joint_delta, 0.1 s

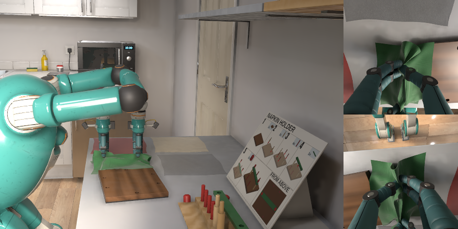R joints 124 41 -81 128 95 -81 26, 323 2 58, 1 1 -100, 5 100 1, 0, tips 0 -7 144, 12 3 146, -12 3 147. L joints 126 42 -87 101 -80 80 -7, 460 -6 57, 0 0 -100, -4 -100 0, 0, tips 0 7 145, 12 -4 146, -12 -5 146. Torso joints 357. Base. Camera 310 -1509 559, 18 96 -22, 98 -18 3

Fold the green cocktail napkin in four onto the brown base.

R500499501502503500502500t500534475i500473483m500471481 L501500500497499500499500t500464473i500529482m500528483 B500500500
